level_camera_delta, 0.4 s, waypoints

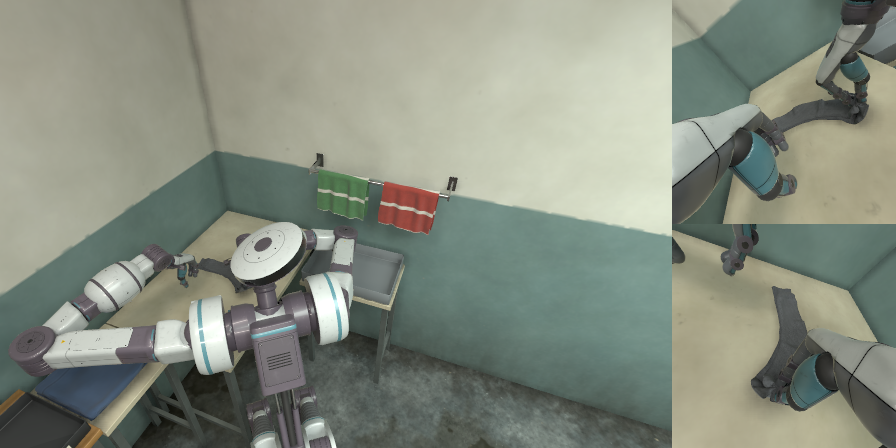R -418 1245 1231, 13 97 -20, -55 24 80, 1, tips 21 42 155, 29 64 155, 5 64 155. L -637 1172 1174, 0 100 0, -18 0 -98, 44, tips 22 -26 153, 30 -90 155, 6 -91 154. Base. Camera 2093, 0 59 80, 100 -1 0

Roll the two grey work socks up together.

R490495515477500484499t502523493i500486495m501494497 L500500500500500500500t499499500i500500500 B500500500
